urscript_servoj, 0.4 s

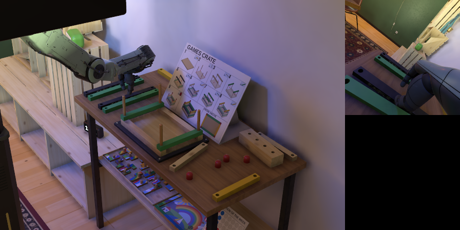R joints -17 37 47 40 -73 -80, 651 315 52, 1 7 -100, 3 100 7, 15, tips 19 32 148, 20 80 150, 8 53 90, -13 48 80. Torso joints 745. Base. Camera -540 -1614 1289, 51 68 -52, 80 -60 0
servoj([-0.2915, 0.6505, 0.8190, 0.7050, -1.2818, -1.3930])
rq_move(221)
set_thumb([0.019, 0.032, 0.148])
set_index([0.020, 0.080, 0.150])
set_middle([0.008, 0.053, 0.090])
set_ring([-0.013, 0.048, 0.080])
set_torso([0.745])
set_base([0.000, 0.000, 0.0000])

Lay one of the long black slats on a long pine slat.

servoj([-0.2702, 0.6579, 0.7308, 0.8008, -1.2296, -1.4874])
set_base([0.000, 0.000, 0.0002])
